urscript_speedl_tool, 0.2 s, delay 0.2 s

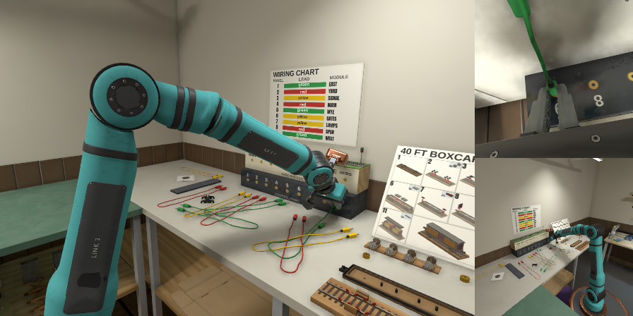R 340 364 903, 50 71 50, -70 -1 71, 11. Camera 417, 0 21 98, 100 0 0

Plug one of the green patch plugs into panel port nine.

speedl(in_tool([-0.014, 0.001, 0.021, 0.00, 0.01, -0.01]), a=5)
rq_move(255)
